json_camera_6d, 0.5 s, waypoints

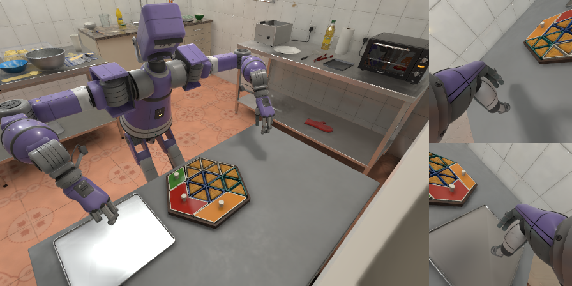R -329 213 682, -2 78 62, 88 31 -37, 50, tips 15 14 124, 23 79 125, 7 79 125, -10 40 66. L 215 -73 1059, -2 79 62, -35 -58 73, 50, tips 15 -15 125, 24 -79 126, 7 -79 125, -10 -40 66. Base. Camera 1602, 2 -79 -62
{"right": {"position": [-0.329, 0.213, 0.682], "rotation": [0.484, -0.535, 0.693, 0.875, 0.313, -0.369], "gripper": 0.050, "thumb": [0.015, 0.014, 0.124], "index": [0.023, 0.079, 0.125], "middle": [0.007, 0.079, 0.125], "ring": [-0.010, 0.040, 0.066]}, "left": {"position": [0.215, -0.073, 1.059], "rotation": [-0.935, 0.204, -0.291, -0.355, -0.584, 0.730], "gripper": 0.050, "thumb": [0.015, -0.015, 0.125], "index": [0.024, -0.079, 0.126], "middle": [0.007, -0.079, 0.125], "ring": [-0.010, -0.040, 0.066]}, "base": [0.000, 0.000, 0.000]}

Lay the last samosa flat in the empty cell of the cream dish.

{"done": true}
